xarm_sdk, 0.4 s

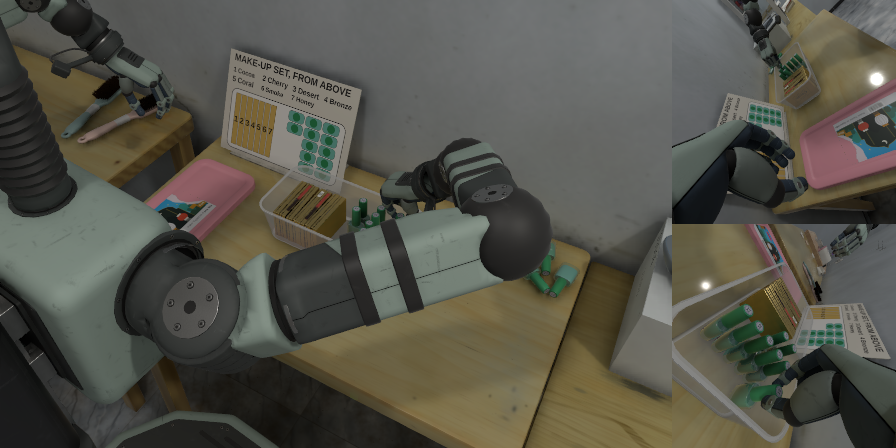R 514 -186 74, 21 1 -98, 6 100 3, 4, tips 14 27 104, 14 50 106, 6 38 53, -9 37 46. L 399 281 174, 1 0 -100, -47 88 -1, 23, tips 12 -22 104, 18 -57 105, 4 -57 106, -11 -57 102. Base. Camera -146 -520 795, 57 41 -71, 57 -82 -1
right.set_servo_cartesian([514.3, -186.5, 74.0, 178.5, 12.2, 176.0])
right.set_gripper_position(46)
right.move_thumb(14.4, 26.8, 104.4)
right.move_index(14.3, 49.6, 105.7)
right.move_middle(5.6, 37.9, 53.0)
right.move_ring(-9.1, 36.5, 46.5)
left.set_servo_cartesian([398.8, 281.5, 174.2, -179.5, 0.3, -152.0])
left.set_gripper_position(238)
left.move_thumb(12.2, -21.7, 104.2)
left.move_index(17.7, -56.7, 105.1)
left.move_middle(3.7, -57.0, 105.7)
left.move_ring(-10.7, -56.8, 102.3)
base.move(0.0, 0.0, 0.0)

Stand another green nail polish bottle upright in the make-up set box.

right.set_servo_cartesian([514.3, -186.5, 74.1, 178.5, 12.2, 176.0])
right.set_gripper_position(69)
right.move_thumb(14.4, 25.8, 104.4)
right.move_index(14.1, 51.6, 106.1)
right.move_middle(5.6, 37.9, 52.9)
right.move_ring(-9.1, 36.5, 46.4)
left.set_servo_cartesian([398.6, 281.4, 174.3, -179.5, 0.3, -152.0])
left.set_gripper_position(244)
left.move_thumb(12.5, -21.0, 104.2)
left.move_index(17.7, -56.7, 105.2)
left.move_ring(-10.7, -56.3, 102.3)
